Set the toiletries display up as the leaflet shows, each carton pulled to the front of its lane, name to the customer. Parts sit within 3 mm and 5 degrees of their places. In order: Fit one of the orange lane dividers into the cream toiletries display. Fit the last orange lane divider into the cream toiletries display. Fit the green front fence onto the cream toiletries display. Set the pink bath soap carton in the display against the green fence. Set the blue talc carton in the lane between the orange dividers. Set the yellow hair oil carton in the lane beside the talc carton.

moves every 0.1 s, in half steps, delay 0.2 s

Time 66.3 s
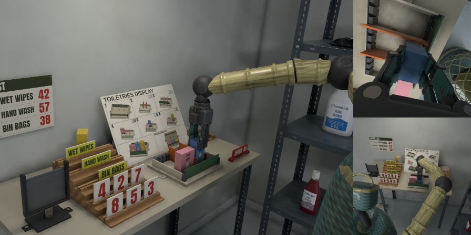C520 R531638560500600500574500433035e643551525

hold
hold
R500492500
R500476500
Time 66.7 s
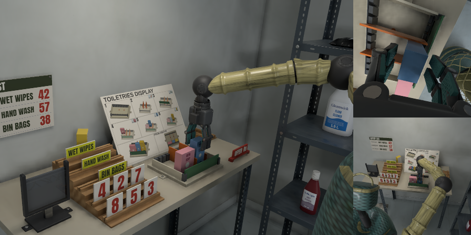C520 R531638560500600500574500433065e643551525

R500452500
R500422500
R500398500
R500384498
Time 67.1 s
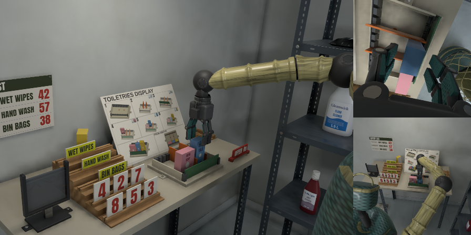C520 R531631560500600500574500433065e643549524

R501386496
R507392493
R518408483
R538434466
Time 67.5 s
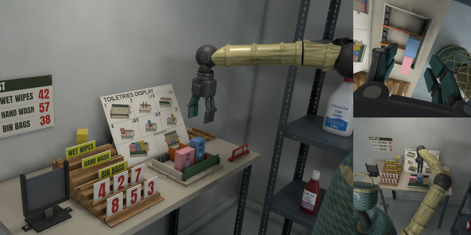C520 R532606560499600500574501433065e645540519

R548458457
R543474462
R530488472
R512498486
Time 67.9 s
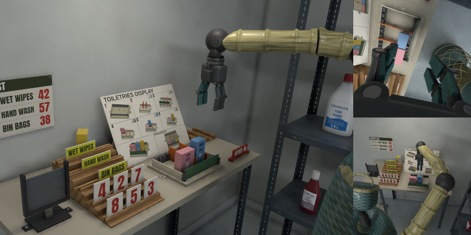C520 R540593553499600501574501433065e653531514

hold
R500500500
hold
B501500502
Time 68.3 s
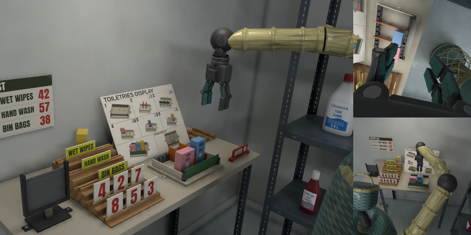C520 R542593550500600500574501433065e657529513

B507500512
B516500527
R492504503 B524501542
B531502555
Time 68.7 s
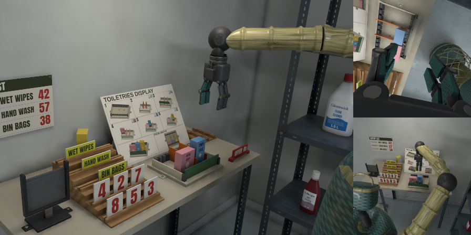C520 R538592550499600501576501435065e655529515

R494500499500498500500 B536502563
R496500499 B540502567
B541503570
B540503569
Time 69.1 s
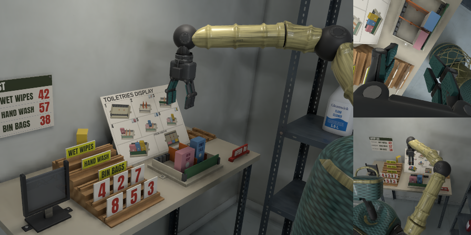C520 R505592546499600500586501450065e630529530

B536502560
R502496498500500500500 B530502550
R506498501 B522501538
B513501523
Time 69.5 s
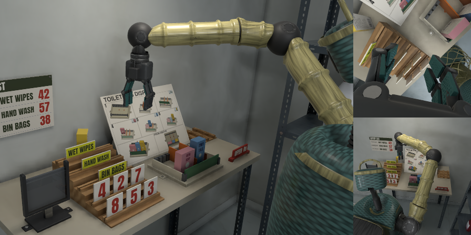C520 R473593536500600500594500466065e594529543

hold
R506496499
hold
hold
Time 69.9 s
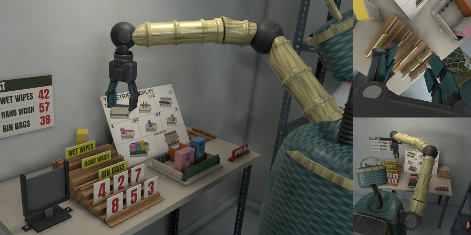C520 R460593530500600500596500473065e580529546

hold
hold
R502498500
hold
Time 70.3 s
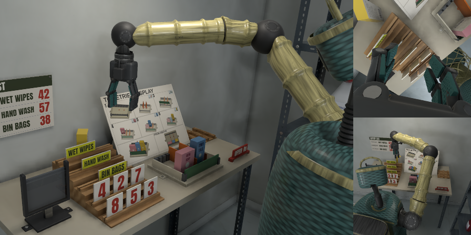C520 R460593530500600500596500473065e580529547

hold
hold
R485510508500476500504 B500500500
R468520519500448500500
R455530524500424500500
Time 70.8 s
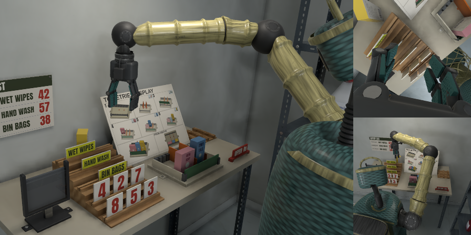C520 R461592530499600500596500473065e580529546

R455530524500408500500
R461526522500402500500
R463524521500402500500
R463524521500402500500
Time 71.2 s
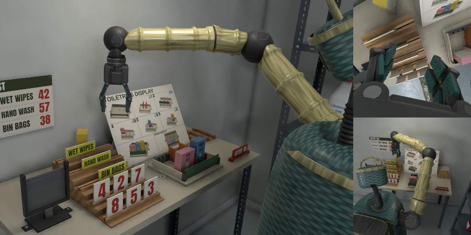C520 R453598534500600499597500525069e572540550

R464524519500402502500
R466522519500400502500
R470520518502400502500
R468520517502404502500
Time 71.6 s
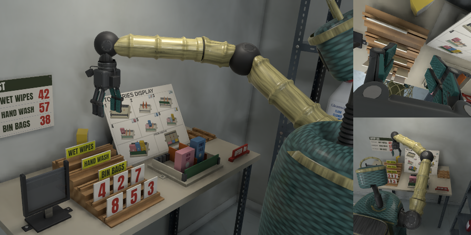C520 R445602539501600499562500578069e564552552

R468520517500404500500
R470520516500406500500e469546496
R470522518500406502500e467546497
R469522521500408502500
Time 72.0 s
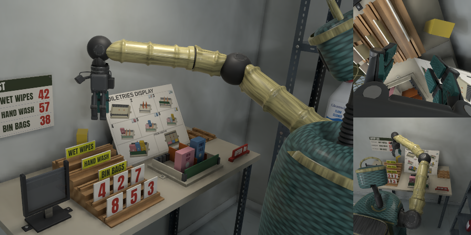C520 R438607543501600500484501599069e557561551

R466520519502408500500
R466522517502410500500
R464522517500412502500
R463524521500414502500
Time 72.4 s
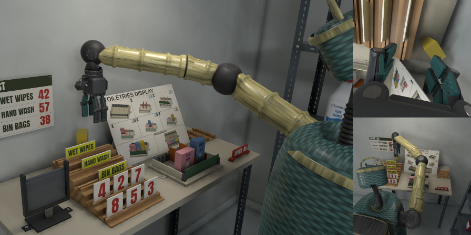C520 R431612548501600500425501566069e550570548

R463524523500420500500
R463526521502430500500
R470520514502450502500
R485508506502476502500
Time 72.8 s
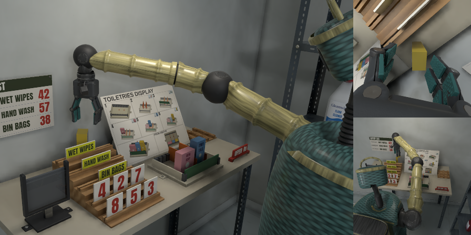C520 R423617552500600499400501508069e541576542

hold
R500498500
hold
hold
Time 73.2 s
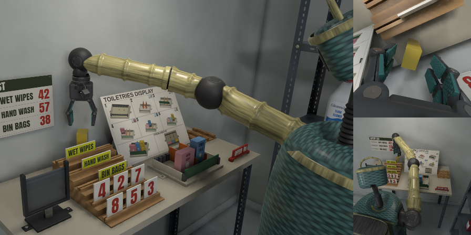C520 R419620554500600500401500484069e537579537

R499512506
R498526514
R496544517
R496552513
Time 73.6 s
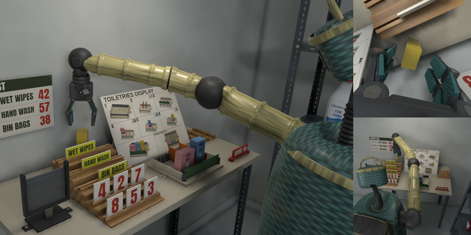C520 R419620555500600500401500485069e536580537

R499552506
R500546502
R500534500
R500524500
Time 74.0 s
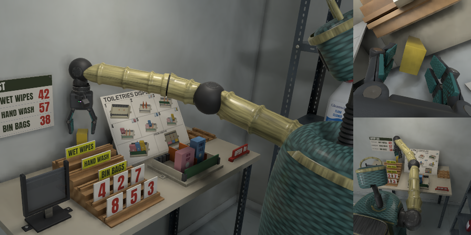C520 R418631557500600500401500485069e536585538

R500512498
hold
hold
hold
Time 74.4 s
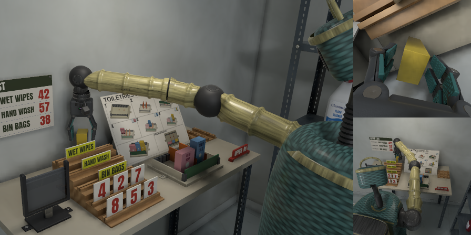C520 R418636557500600500401500485069e537588540

hold
R500500500500500500464
hold
hold
hold
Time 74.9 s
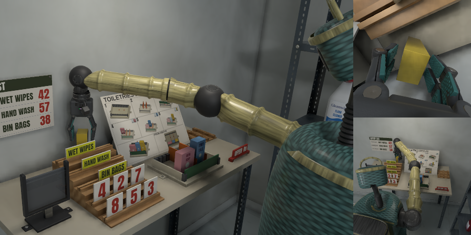C520 R418636557500600500401500485055e537588540

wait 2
R500490500500500500493
R500474500
R500446500
R500416498
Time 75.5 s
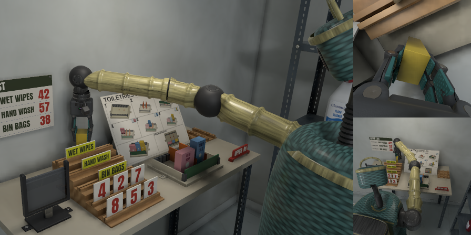C520 R418636558500600500401500485039e537588540

R502392498
R504378497
R513376494500512500500
R530384484500536500500
